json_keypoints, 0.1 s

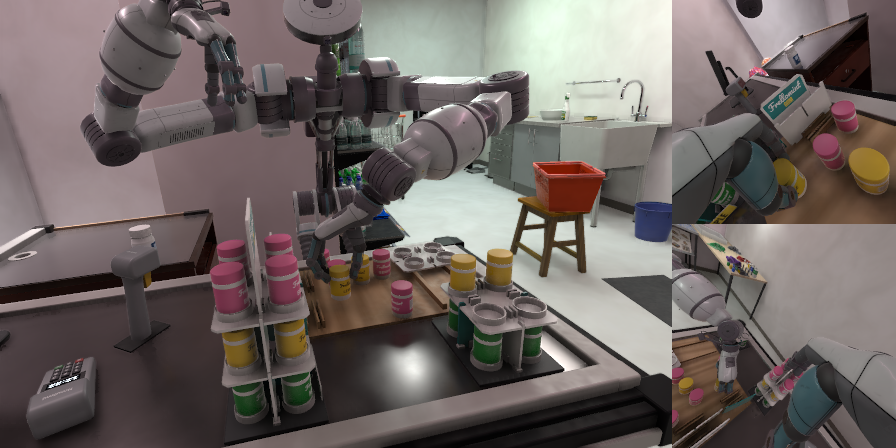R 599 -302 488, 0 0 -100, 91 41 0, 119, tips 21 -14 152, 30 130 154, 6 130 155. L 658 -104 96, 0 0 -100, 29 96 0, 38, tips 21 -28 153, 30 -87 155, 6 -86 155. Camera 1427 -241 469, -93 17 -31, 20 98 -7
{"right": {"points": [599.4, -302.2, 608.2, 536.0, -331.0, 488.3, 662.7, -273.7, 488.2], "thumb": [21.3, -13.6, 151.9], "index": [29.9, 129.6, 153.6], "middle": [5.8, 130.3, 154.5]}, "left": {"points": [658.1, -104.1, 216.3, 666.3, -76.4, 96.3, 649.3, -132.1, 96.3], "thumb": [21.4, -27.9, 153.5], "index": [30.0, -86.9, 155.1], "middle": [5.5, -86.2, 154.5]}}

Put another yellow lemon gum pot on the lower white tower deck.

{"right": {"points": [599.4, -301.6, 608.2, 536.0, -330.4, 488.3, 662.6, -273.2, 488.1], "thumb": [21.2, -13.5, 151.9], "index": [30.0, 129.5, 153.6], "middle": [5.7, 130.2, 154.5]}, "left": {"points": [698.2, -73.7, 246.9, 701.7, -52.9, 126.7, 693.4, -95.8, 127.0], "thumb": [22.5, -37.2, 152.2], "index": [29.7, -79.9, 153.9], "middle": [5.7, -83.5, 153.8]}}
